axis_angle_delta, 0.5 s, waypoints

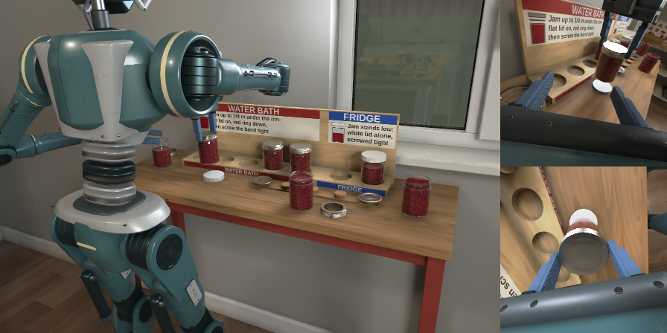R 414 13 155, -1 -7 -100, -100 4 1, 70. L 378 195 137, 57 -80 -17, -82 -58 -1, 88. Base. Camera -659 -739 531, 82 45 -36, 47 -88 -5

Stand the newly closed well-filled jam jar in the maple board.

right position: 6.5 0.5 0.1; rotation: -0.03 -0.02 1.00 58.6; gripper: 6.1
left position: 5.3 8.0 -1.1; rotation: -0.05 -0.56 0.83 0.9
